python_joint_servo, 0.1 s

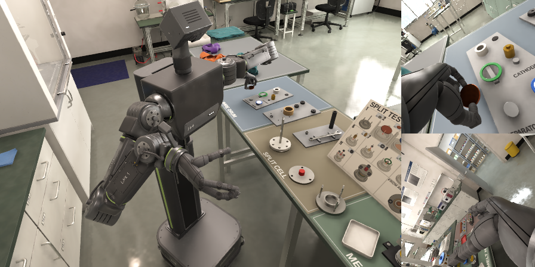R joints 15 53 19 141 48 -67 131, 475 -271 443, 69 73 4, 71 -65 -27, 81, tips 13 -10 103, 18 89 104, 3 90 105, -11 90 102, -24 88 86. L joints 90 83 120 87 -53 -73 -104, -102 681 59, 14 -4 -99, -21 -98 1, 22, tips 13 -15 91, 14 -62 91, 5 -38 53, -8 -36 47, -18 -35 43. Torso joints 782. Base. Camera 728 -588 852, -58 55 -60, 73 68 -8
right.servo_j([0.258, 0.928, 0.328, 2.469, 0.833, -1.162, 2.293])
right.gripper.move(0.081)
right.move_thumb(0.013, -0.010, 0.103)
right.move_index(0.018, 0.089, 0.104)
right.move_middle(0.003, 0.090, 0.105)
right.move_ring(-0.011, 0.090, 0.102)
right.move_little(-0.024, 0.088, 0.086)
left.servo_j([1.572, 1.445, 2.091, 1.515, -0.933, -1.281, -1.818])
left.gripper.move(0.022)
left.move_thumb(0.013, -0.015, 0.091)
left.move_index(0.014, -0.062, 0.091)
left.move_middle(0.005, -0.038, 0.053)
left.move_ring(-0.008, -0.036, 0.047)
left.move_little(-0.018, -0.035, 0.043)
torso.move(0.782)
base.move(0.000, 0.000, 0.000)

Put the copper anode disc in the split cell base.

right.servo_j([0.261, 0.930, 0.329, 2.469, 0.837, -1.163, 2.294])
left.servo_j([1.640, 1.362, 1.980, 1.620, -0.874, -1.235, -1.815])
left.gripper.move(0.007)
left.move_thumb(0.014, -0.020, 0.090)
left.move_index(0.014, -0.056, 0.090)
left.move_ring(-0.009, -0.035, 0.047)
